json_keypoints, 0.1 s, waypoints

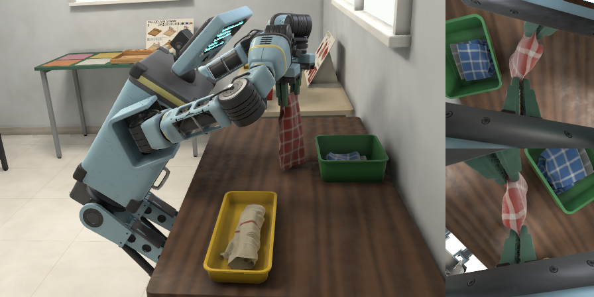R 476 -81 246, 6 13 -99, 91 -42 0, 4. L 515 -6 260, -5 -12 -99, -90 43 0, 5. Base. Camera 479 -1534 645, -13 93 -35, 99 12 -6
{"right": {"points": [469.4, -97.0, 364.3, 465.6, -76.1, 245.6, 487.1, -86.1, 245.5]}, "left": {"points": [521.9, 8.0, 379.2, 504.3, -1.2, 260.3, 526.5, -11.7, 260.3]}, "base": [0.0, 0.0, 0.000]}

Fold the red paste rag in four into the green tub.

{"right": {"points": [509.2, -106.2, 365.0, 501.7, -87.5, 246.2, 522.4, -90.5, 246.3]}, "left": {"points": [530.9, 11.4, 380.9, 516.7, -2.5, 262.0, 540.5, -6.1, 262.0]}, "base": [-0.5, 0.0, 0.000]}
